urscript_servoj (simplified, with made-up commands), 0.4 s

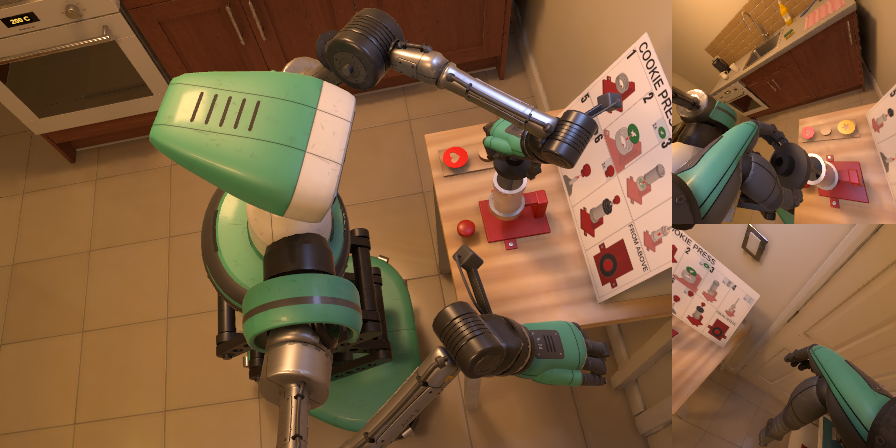R joints 28 112 26 110 111 -87 28, 409 -342 380, 0 0 -100, 100 0 0, 96, tips 15 -12 123, 21 106 124, 4 106 125, -13 107 122, -28 104 102. L joints 158 -14 -144 65 156 -114 157, 462 29 270, 1 1 -100, 49 -87 0, 66, tips 14 -6 124, 24 -86 125, 7 -87 125, -10 -43 56, -22 -42 51. Torso joints 182. Base. Camera 265 -529 1224, -12 45 -88, 98 -9 -18
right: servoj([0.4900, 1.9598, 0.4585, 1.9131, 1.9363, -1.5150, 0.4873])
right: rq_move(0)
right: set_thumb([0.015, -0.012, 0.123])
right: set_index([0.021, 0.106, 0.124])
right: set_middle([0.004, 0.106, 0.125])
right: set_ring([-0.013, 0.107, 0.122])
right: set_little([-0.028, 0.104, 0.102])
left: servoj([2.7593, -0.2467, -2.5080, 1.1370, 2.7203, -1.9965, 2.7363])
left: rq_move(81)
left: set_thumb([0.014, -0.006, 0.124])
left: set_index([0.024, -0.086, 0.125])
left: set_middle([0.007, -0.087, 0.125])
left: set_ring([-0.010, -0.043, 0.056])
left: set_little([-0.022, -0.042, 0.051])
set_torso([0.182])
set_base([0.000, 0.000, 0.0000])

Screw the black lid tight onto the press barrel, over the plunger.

right: servoj([0.4898, 1.9584, 0.4572, 1.9148, 1.9349, -1.5145, 0.4879])
left: servoj([2.7103, -0.1904, -2.4759, 1.1944, 2.6589, -1.9571, 2.7950])
left: rq_move(120)
left: set_thumb([0.014, -0.019, 0.124])
left: set_index([0.023, -0.080, 0.125])
left: set_middle([0.007, -0.079, 0.124])
